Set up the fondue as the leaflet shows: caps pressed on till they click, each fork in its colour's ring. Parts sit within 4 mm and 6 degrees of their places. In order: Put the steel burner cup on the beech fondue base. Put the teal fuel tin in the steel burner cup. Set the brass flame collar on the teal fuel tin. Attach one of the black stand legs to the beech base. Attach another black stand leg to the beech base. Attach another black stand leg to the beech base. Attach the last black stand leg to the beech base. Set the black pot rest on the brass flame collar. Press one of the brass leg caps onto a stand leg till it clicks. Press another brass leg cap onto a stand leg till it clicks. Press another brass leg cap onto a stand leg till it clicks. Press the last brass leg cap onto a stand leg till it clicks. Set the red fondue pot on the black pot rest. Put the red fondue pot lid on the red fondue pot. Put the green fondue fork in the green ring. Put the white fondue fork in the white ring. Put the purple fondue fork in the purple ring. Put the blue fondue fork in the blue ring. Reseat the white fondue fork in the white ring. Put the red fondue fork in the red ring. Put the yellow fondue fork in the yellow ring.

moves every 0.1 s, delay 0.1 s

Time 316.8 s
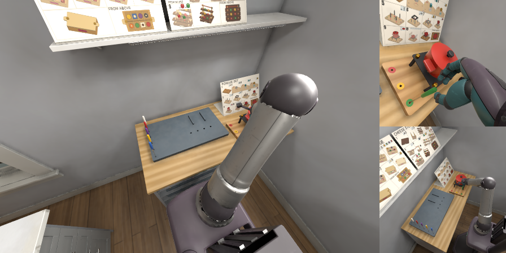C549 R600650393510599508558488580024t515529624i524568625m506568625r490540565l479539559e551543308

Rt501506499i499496500m500496499r500500497l500500497
Rt500498500i500499500m500500501r500500501l500500501
Rm500501500l500500501
Rt499494501r500500502 B500498500
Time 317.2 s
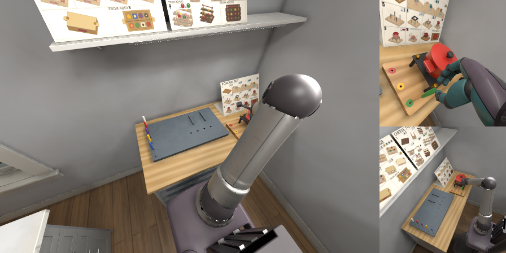C549 R600650393510599508558488580019t516531623i523565625m506565625r490540564l479539558e553543306

Rm500501500r500500501 B500489500
B499474500
B499460500
B499449500
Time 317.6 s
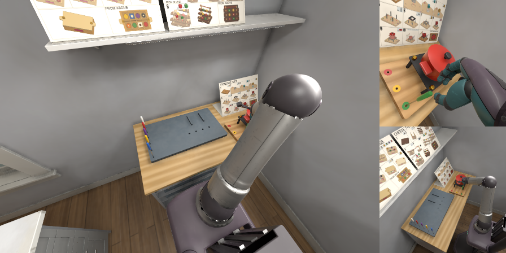C549 R601649394510599508558487580025t515527624i524566625m506567625r490540566l478539559e552542306

B499443500
B499443500
B499448500
B499456500
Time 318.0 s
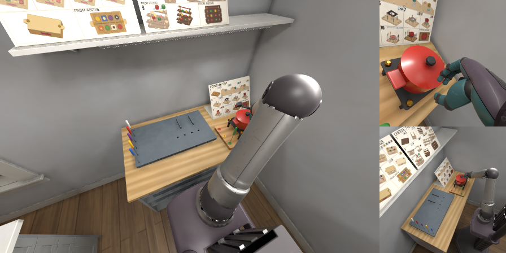C549 R600650393510599508558488580025t515527624i524566625m506567625r490540566l478539559e549543305

B499467500
B499482500
hold
hold
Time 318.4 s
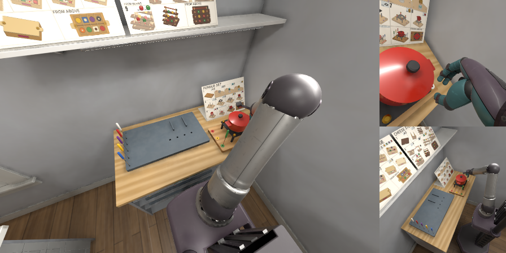C549 R599650393510599508558488580025t515527624i524566625m506567625r490540566l478539559e550542305

hold
hold
hold
hold
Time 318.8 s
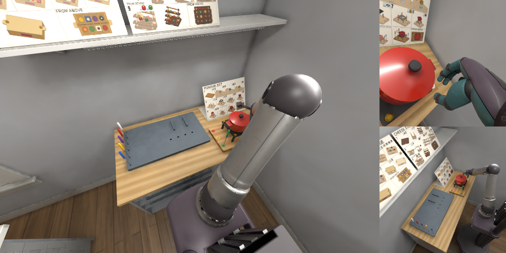C549 R600650393510599508558488580025t515527624i524566625m506567625r490540566l478539559e553543306

hold
hold
R480499499500496500500t500496500i500505500m500505500
R460498499500492500500
R439497499499488500500t500496500
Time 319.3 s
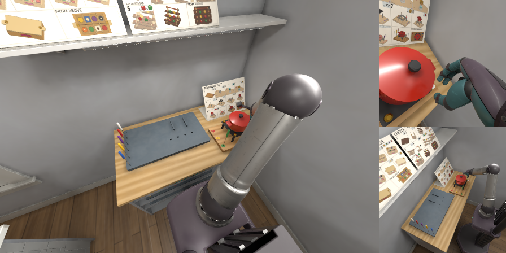C549 R599650393510599508558488581026t515526624i524567625m506568625r490540566l478539559e552542306

R429496499499486500500m500501500
R425497499499486500500e466488493
R424497499499485501500e468490492
R424498499499485501500e472491491
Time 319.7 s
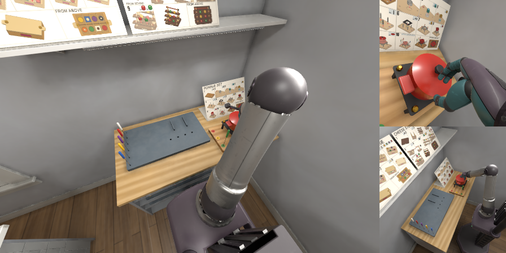C549 R579649394509599508546489588034t515523624i524571625m506572625r490540566l478539559e541538305

R424498499499485501500e476492490
R424498498499485500500e481494491
R424498498499485500500e484495492
R424498498500485501500e487496493
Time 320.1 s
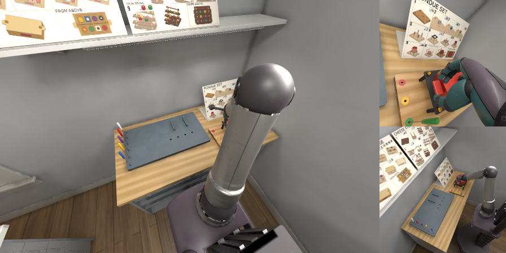C549 R555648394507599509531490595034t515522624i524571625m506572625r490540566l478539559e533536302

R424497499500485501500
R423497499499485501500
R423497499499484501500
R424498499499484501500
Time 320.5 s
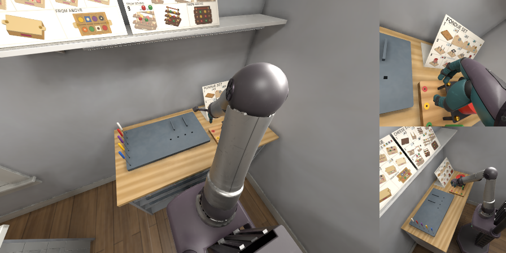C549 R530647394505599509515490598034t515522624i524571625m506572625r490540566l478539559e529535300

R424497499499484501500
R425497499499485500500
R425497499499485500500
R424497499499485501500
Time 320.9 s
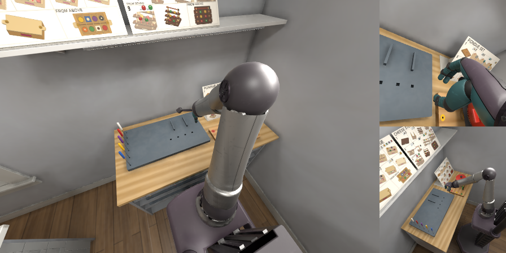C549 R506646394503600509498492600034t515522624i524571625m506572625r490540566l478539559e526535302

R424497500500485501500e493507519
R424497499500485501500
R425497499500485501500
R425497499499485501500
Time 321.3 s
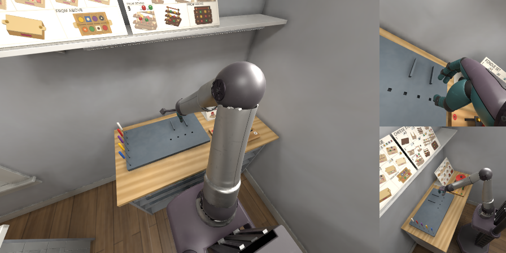C549 R481646394502600508481492598034t515522624i524571625m506572625r490540566l478539559e523537307

R425497499499485501500
R424497500499484501500
R424498500499485501500e484520532
R424498499500485501500e482523534
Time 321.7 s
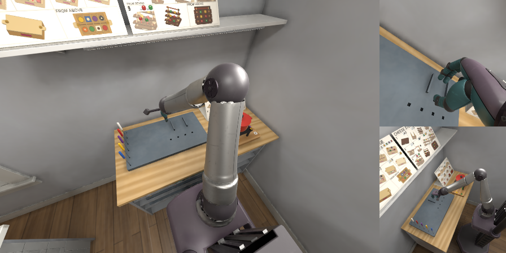C549 R457645394500600507465493594034t515522624i524571625m506572625r490540566l478539559e519541316

R425499499500485501500
R425499499500485501500
R425500500499485501500
R425501500499485501500
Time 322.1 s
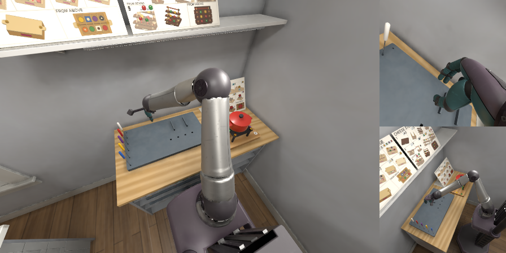C549 R433645394498600506450494586034t515522624i524571625m506572625r490540566l478539559e513549326

R425501500499485501500
R425502499500485501500e465543529
R426504499500485501500
R428507500500485501500
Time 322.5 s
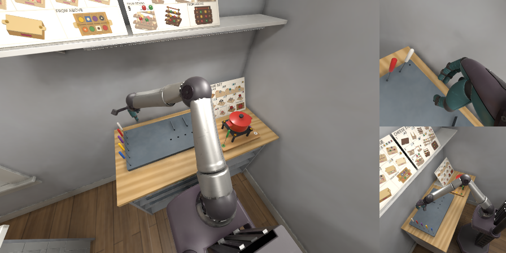C549 R411645394497600505438495578034t515522624i524571625m506572625r490540566l478539559e503561336

R431509500500486501500
R441514500500488501500
R454517499500491501500
R473514499500494501500
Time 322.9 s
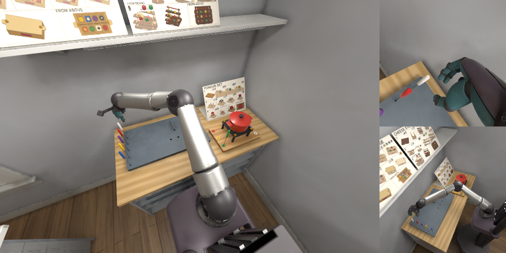C549 R385648394496600503425495566034t515522624i524571625m506572625r490540566l478539559e490576342

R487508499
hold
hold
hold
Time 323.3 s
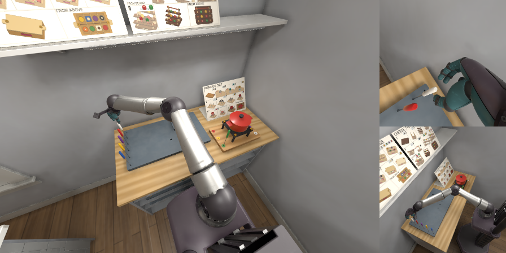C549 R378652394496600503422495562034t515522624i524571625m506572625r490540566l478539559e484583343

hold
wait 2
R504498500
hold
hold
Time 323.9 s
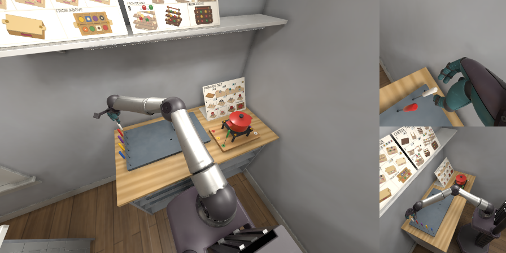C549 R378652394496600503422495562034t515522624i524571625m506572625r490540566l478539559e484583343

hold
hold
R501509497t500504500i500496500m500495500
R501518495
R501525495t500504500i500496500m500495500
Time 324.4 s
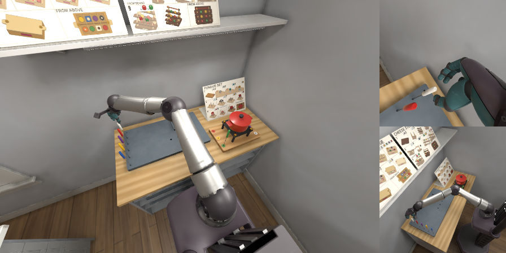C549 R379652394495600503422494562033t515523624i524571625m506571625r490540566l478539559e484583343

R501523497t500504500i500496500m500495500e496512504
R502517498i500496500m500495500
Rt500503500i500496500m500495500
Rt500503500i500496500m500495500
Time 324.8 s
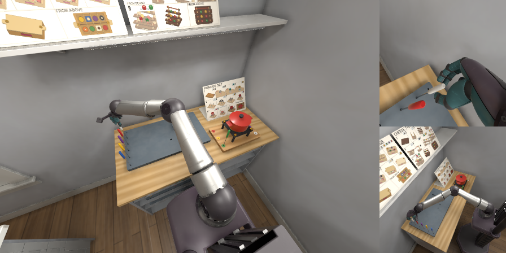C549 R378660393496600503422495562021t515528624i524565625m506564625r490540566l478539559e483586344

Rt500504500i500496500m500495500
Ri500496500m500495500
Rt500504500i500495500m500495500
Rt500504500i500495500m500495500
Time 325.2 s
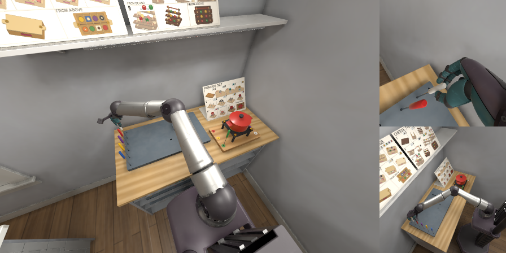C549 R379661393496600503422495562012t515532624i524560625m506558625r490540566l478539559e484586344

Rt500504500i500495500m500495500
Rt500499500i500498500m500498500
Rt500504499i499498499m500499499r500500499
Rt501509497i499497498m500497498r500500497l501500498
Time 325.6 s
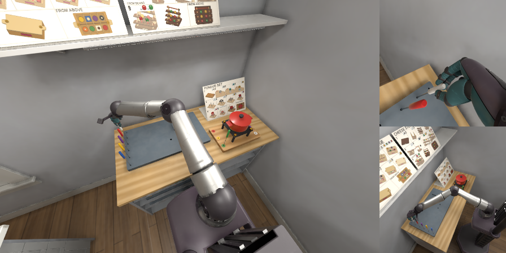C549 R378661393495600503422495562006t515533625i524556626m506553626r490540566l478539559e483586344

Rt501513496i499496498m500496497
Rt501511496i499495498r500500497l501500497
Ri499493498m499495498r500500497
Rt501510497r500500497l501500498
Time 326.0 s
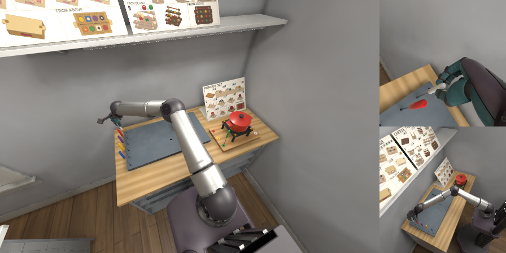C549 R379661393496600503422495562004t515536624i524557625m507552625r490540563l479539557e484586344

Rr500500497l500500498
Rm500499499r500500497l500500498
hold
Ri498492497r500501497l500501498
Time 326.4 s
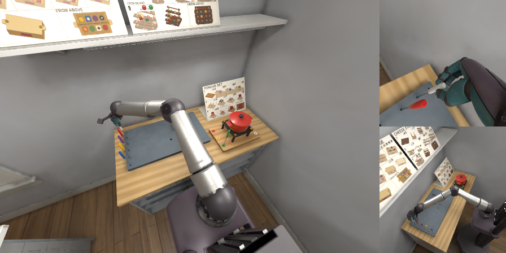C549 R379661393495600503422494562002t515536624i525557626m506550624r490540560l479539555e484586344

hold
hold
Ri498495498r499498500l500500499
hold
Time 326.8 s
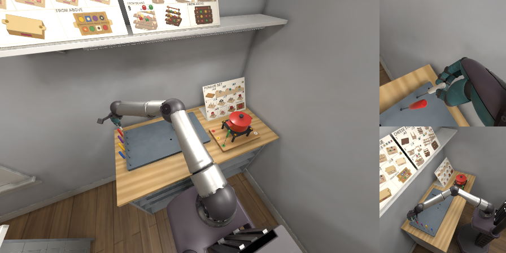C549 R379661393495600503422494562002t515537624i525557625m506551624r491541557l479540553e484586344

Rm500498500
Ri499493498r500499501
hold
Ri499494498r500499501
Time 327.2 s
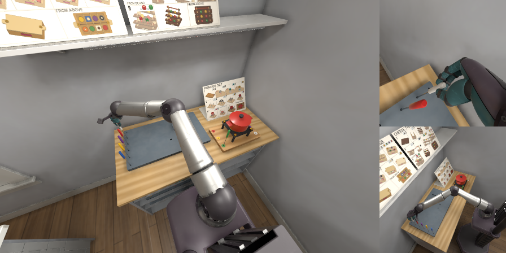C549 R379661393495600503422494562002t515537623i524558626m506551624r490539558l478540552e484586344

hold
hold
hold
R501491500
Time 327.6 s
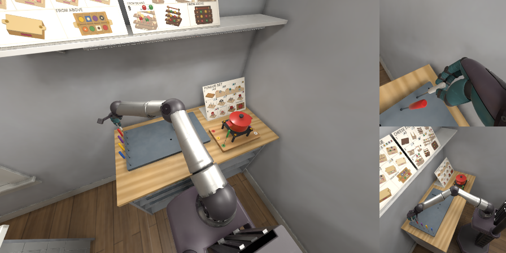C549 R379661393495600503422494562002t515537623i525557626m506550625r490538559l478540552e484586344

R501482500
R501474499
R504470499
R512466499500502499500
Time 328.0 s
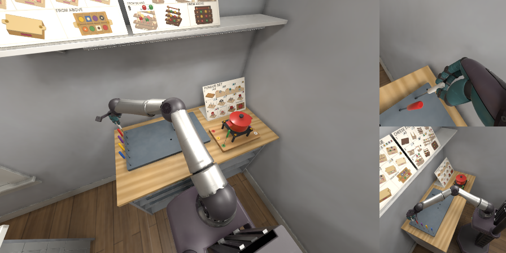C549 R378656393495600503422494562001t514538623i525558626m506549624r490538559l478540552e484584343

R524461500500504499500
R542458500500508500500e534460493
R561458501500511500500e547451489
R575462500500513500500e555447483
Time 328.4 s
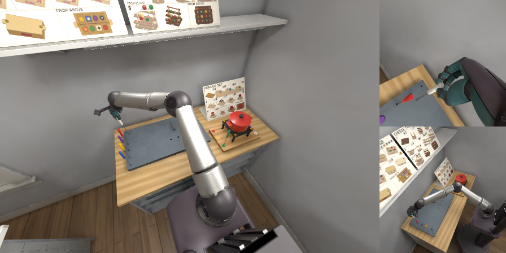C549 R387644393496600504425495566000t514538623i525558626m506549624r490538559l478540552e490576342

R583467500500515500500e556447476
R586472498500516499500e555449470
R588475498500516499500e552453465
R590478497500516499500e550457460
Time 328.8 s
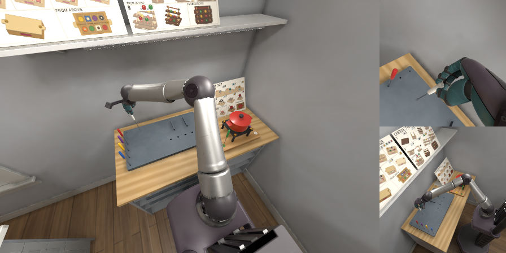C549 R411633394496600505437494577000t514538623i525558626m506549624r490538559l478540552e507558335

R591480496500516499500e546461456
R591482495499517499500e542465452
R590483495500517499500e538468450
R590485494500517500500e533472448
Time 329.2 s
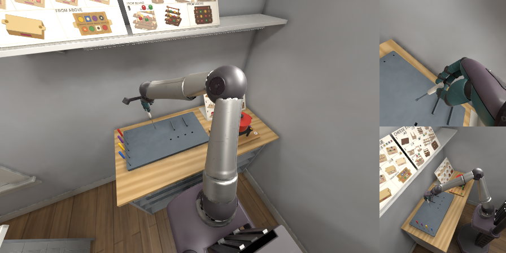C549 R440627393498600506452494587000t514538623i525558626m506549624r490538559l478540552e522545321

R590485494500516500500e528476446
R591486494499516500500
R590486494499516499500
R591487495499517499500
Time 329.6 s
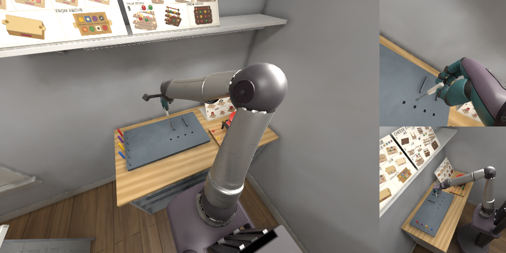C549 R468623392498600506468494595000t514538623i525558626m506549624r490538559l478540552e532536304

R590488495500517499500
R590489495500517499500
R590489495500516499500e496493461
R590489496500516500500e495495468
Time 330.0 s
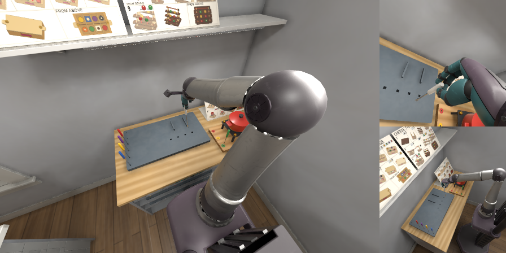C549 R497619391500600506486494599000t514538623i525558626m506549624r490538559l478540552e533532288

R591489497500517500500e495497476
R591489498500517500500
R591489499500517499500
R591488501500517499500
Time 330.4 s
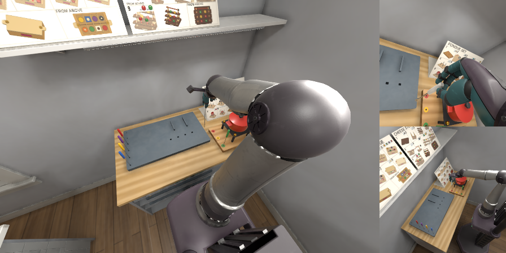C549 R525616390501600506504494600000t514538623i525558626m506549624r490538559l478540552e532531279

R591489502500516499500
R591489503500516499500
R591489504500517500500e529506508
R590489506500517500500e533508511
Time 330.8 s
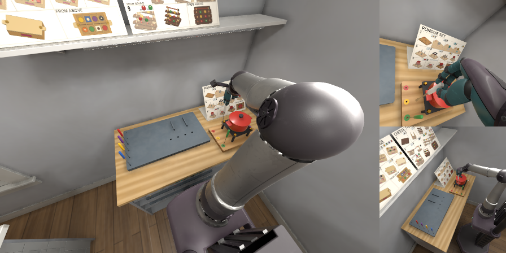C549 R554612391503600505522494597000t514538623i525558626m506549624r490538559l478540552e536531279

R590490508500517499500e536510514
R589492511500517499500
R589496513500517499500
R588503516501517499500
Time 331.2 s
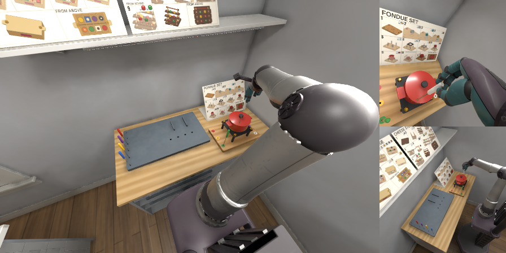C549 R582609394503600505540494592000t514538623i525558626m506549624r490538559l478540552e547534283

R587511517501516499500
R583523519501516499500e541528535
R577535519500515499500e541532538
R567550519500513499500
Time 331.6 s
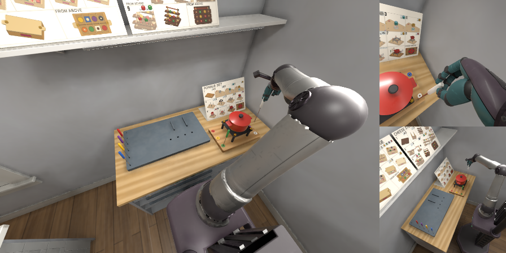C549 R607612399504600505554494584000t514538623i525558626m506549624r490538559l478540552e559541292

R555562517500511499500
R540571513501508499500
R527574509501506499500
R515568505
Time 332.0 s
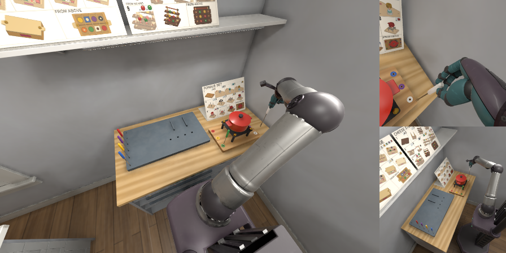C549 R628633405505600503565494576000t514538623i525558626m506549624r490538559l478540552e570552304

R507557503
R502538501
hold
hold
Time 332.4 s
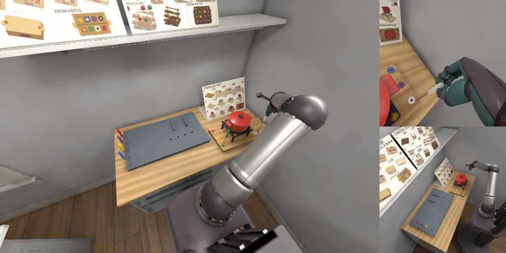C549 R631650406505600504567494574000t514538623i525558626m506549624r490538559l478540552e574559312

hold
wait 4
R498499498
R497499498
hold
